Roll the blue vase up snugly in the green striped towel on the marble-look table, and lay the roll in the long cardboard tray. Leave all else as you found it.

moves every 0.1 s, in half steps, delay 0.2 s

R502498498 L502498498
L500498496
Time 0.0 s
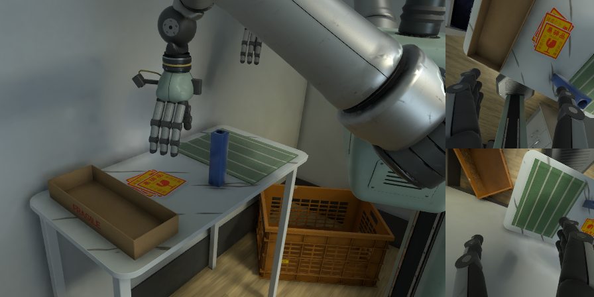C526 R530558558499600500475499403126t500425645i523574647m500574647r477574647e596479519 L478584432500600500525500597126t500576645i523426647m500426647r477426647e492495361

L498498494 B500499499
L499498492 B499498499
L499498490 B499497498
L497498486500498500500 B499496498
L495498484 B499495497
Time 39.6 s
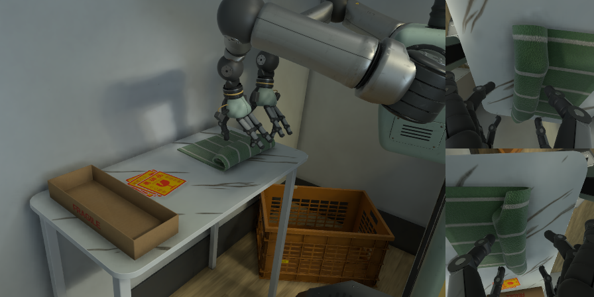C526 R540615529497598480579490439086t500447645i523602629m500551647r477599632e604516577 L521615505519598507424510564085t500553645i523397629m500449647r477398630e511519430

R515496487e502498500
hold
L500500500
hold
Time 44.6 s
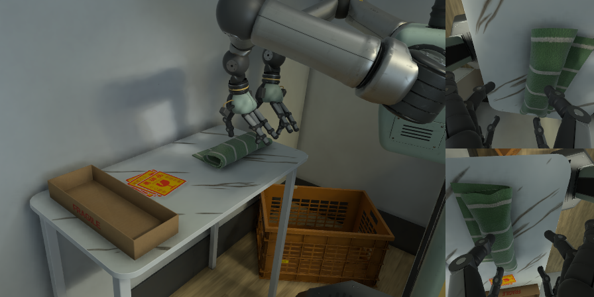C526 R542612527497598481579491439086t500447645i523602629m500551647r477603629e605514577 L522612504519598507424510564086t500553645i523397629m500449647r477398630e510518429

hold
hold
hold
hold
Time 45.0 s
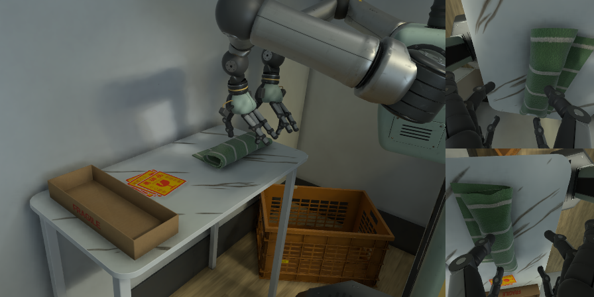C526 R542612528497598480579490439086t500447645i523602629m500551647r477603629e605514577 L522612504519598507424510564086t500553645i523397629m500449647r477398630e510518429

hold
R502516498 L506516494
R502534498 L511534493
R500534498 L506534494
R496526502 L496526502
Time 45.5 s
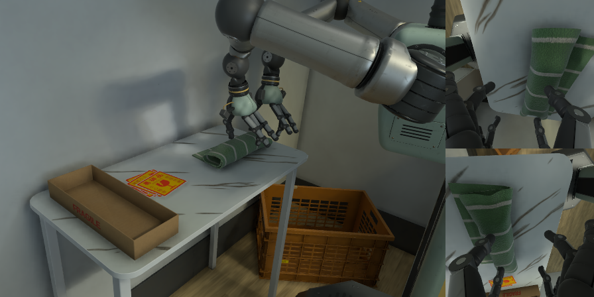C526 R542616527497598480579490439086t500447645i523602629m500551647r477603629e604516577 L523616503519598507424510565086t500553645i523397629m500449647r477398630e510520429

R472526522 L472526522
R449534541 L449534541e513520551
R455544539 L454544535t500502500
R478544523t500497501 L475546516
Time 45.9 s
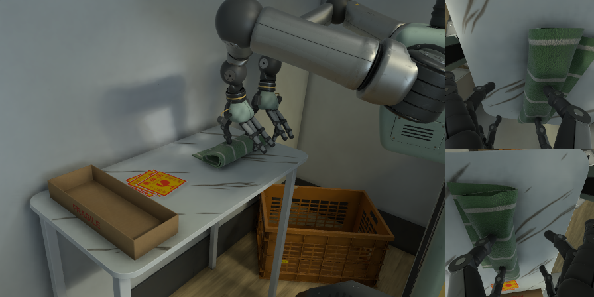C526 R536620532495598481579493439084t500450644i523602629m500551647r477603629e600519576 L518620509517598509424508565084t500551644i523397629m500449647r477398630e511523434

R491516509t500499501 L492518505t500500501
R492462503 L494460506t500499501
R506436494t500501500 L506434494
R519436485t500501500e516464499 L519436485t500499500
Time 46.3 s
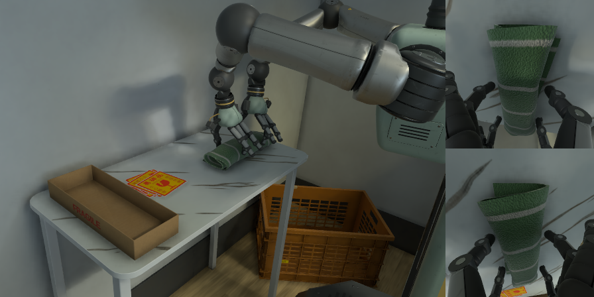C526 R531623536497598480579490439087t500446645i523602629m500551647r477603629e598520575 L513623512519598507424510564086t500554645i523397629m500449647r477398630e512524438

R538450470e522468503 L538452468
R553468457e524480508 L551470453
R538484466 L536484466
R513494487 L513494487
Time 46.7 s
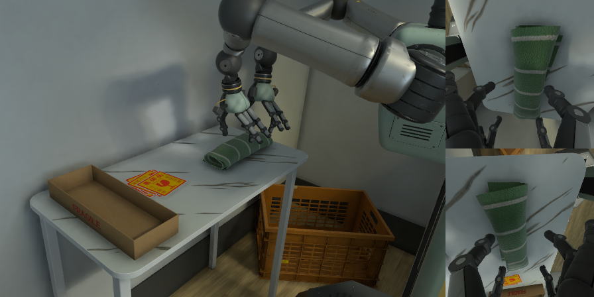C526 R538612531497598480579491439086t500447645i523602629m500551647r477603629e602515576 L519612507519598507424510564086t500553645i523397629m500449647r477398630e512518433

L502498498
hold
hold
L502498498
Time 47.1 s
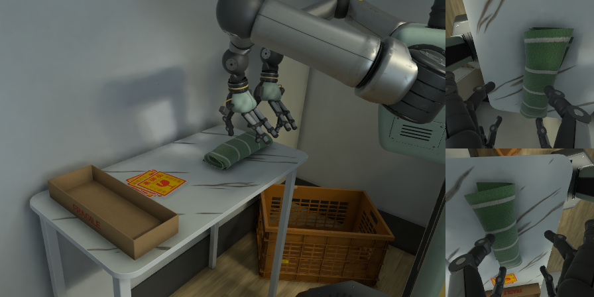C526 R541611529497598480578490439086t500447645i523602629m500551647r477603629e604513577 L522611504519598507424510564085t500552645i523397629m500449647r477398630e511517428

R509508493 L506508494
R517526487 L515528489
R517534487 L515536487
R509528493 L507530492
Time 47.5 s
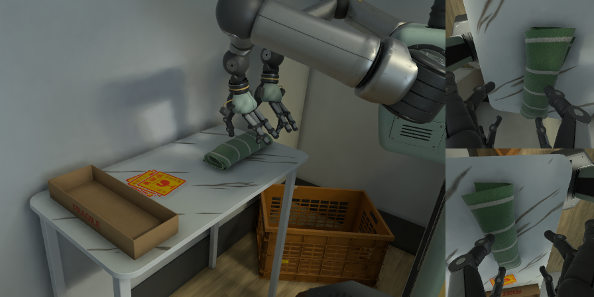C526 R542613528497598480579490439086t500447645i523602629m500551647r477603629e604514577 L523613504519598507424510565085t500552645i523397629m500449647r477398630e510517428

R487524509 L487524509
R456528533 L458528535
R449534541 L449534543t500501500
R468544530t500498500 L464542528
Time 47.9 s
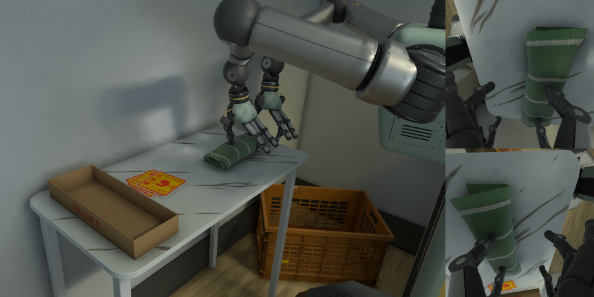C526 R539619530496598481579491439084t500449645i523602629m500551647r477603629e602518577 L520619506518598507424509565083t500550645i523397629m500449647r477398630e510522431

R487532517 L483530511t500502501
R495498508 L494500502
R496450500e505470492 L498450502e508468505
R511432491 L511432493t500499500
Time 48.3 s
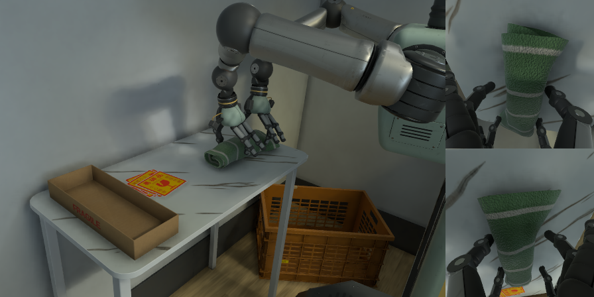C526 R533624535497598481579491439087t500446645i523602629m500551647r477603629e599522576 L515624510519598507424510565087t500554645i523397629m500449647r477398630e511526436

R524428502 L516442493498500504500
R536426528502500502500 L516464507495500510500
R551434553503502510500 L517478519495500516500
R570450567507504518500 L517480521493498518500
